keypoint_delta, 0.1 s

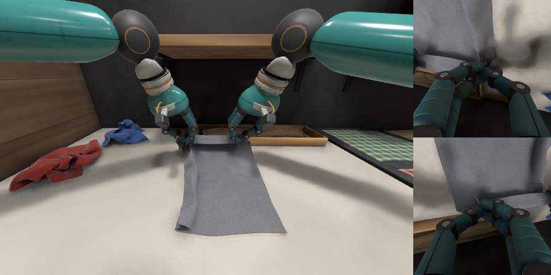R 91 163 352, -23 91 34, -97 -22 -7, 0, tips 0 -4 145, 12 5 145, -12 6 147. L -60 163 353, 23 91 34, -97 22 8, 0, tips 0 7 145, 12 -5 145, -12 0 146. Base. Head 0 25. Camera 246, 0 42 91, 100 0 0

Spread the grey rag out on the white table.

R498498491504504489504505489t500523485i500486492m500477488 L501498491496504489496505489t500477486i500516492m500519489 B500500500
